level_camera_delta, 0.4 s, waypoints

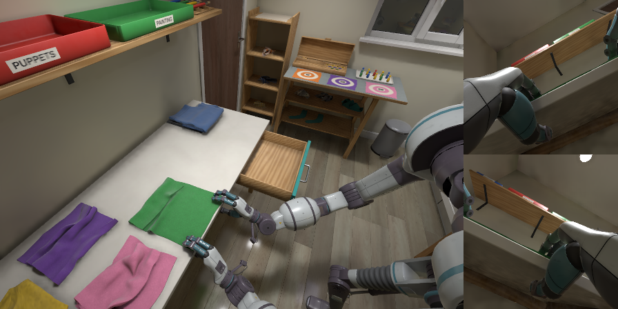R -34 862 588, -94 16 30, -14 -99 8, 56, tips 21 20 153, 30 97 155, 6 97 154. L -128 868 387, -85 17 50, 16 98 -7, 57, tips 22 -19 153, 30 -96 155, 6 -97 154. Base. Camera 1649, 3 68 73, 100 -4 0

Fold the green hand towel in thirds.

R500506500500500500501t500500500i500500500 L500502500500500500499t500500500i500499500m500499500
